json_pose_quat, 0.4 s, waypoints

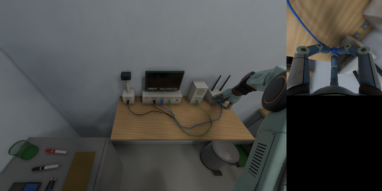R 546 -323 43, 29 1 -96, 96 3 29, 20, tips 0 -20 134, 14 8 133, -14 8 133. Base. Head 0 44. Camera 54 210 591, 72 0 -70, 0 -100 0
{"arm": {"position": [0.546, -0.323, 0.043], "rotation": [0.103, 0.689, 0.709, 0.107], "gripper": 0.020, "thumb": [0.000, -0.020, 0.134], "index": [0.014, 0.008, 0.133], "middle": [-0.014, 0.008, 0.133]}, "base": [0.000, 0.000, 0.000], "head": [0.001, 0.769]}

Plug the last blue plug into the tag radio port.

{"arm": {"position": [0.557, -0.323, 0.048], "rotation": [0.106, 0.689, 0.708, 0.113], "gripper": 0.008, "thumb": [0.000, -0.015, 0.131], "index": [0.014, 0.009, 0.132], "middle": [-0.015, 0.008, 0.132]}}
